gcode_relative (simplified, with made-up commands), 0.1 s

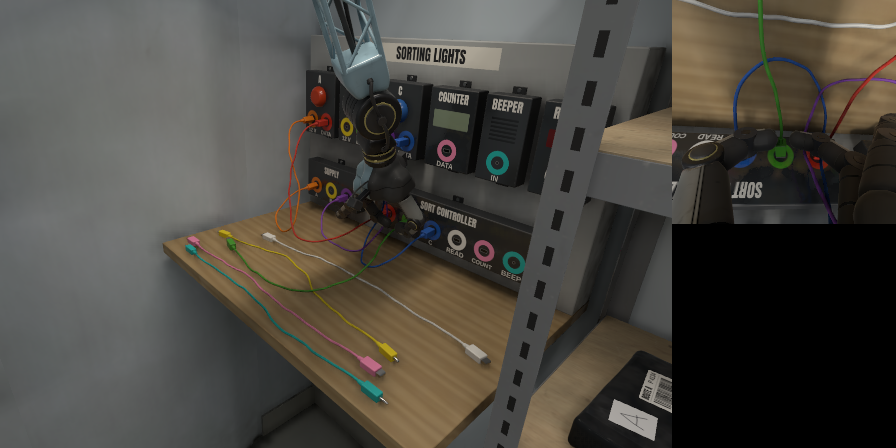R 871 41 76, 38 9 -92, -14 99 4, 14, tips 0 -20 158, 30 122 159, 0 17 160, -30 122 159. Camera 255 -535 447, 57 71 -40, 79 -62 3

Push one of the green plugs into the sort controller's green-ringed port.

G91 G1 X0.0 Y0.0 Z0.0 A0.0 B0.0 C0.0 S5.7
M100 (thumb) 0.0 1.2 0.0
M100 (middle) 0.0 -1.5 0.0
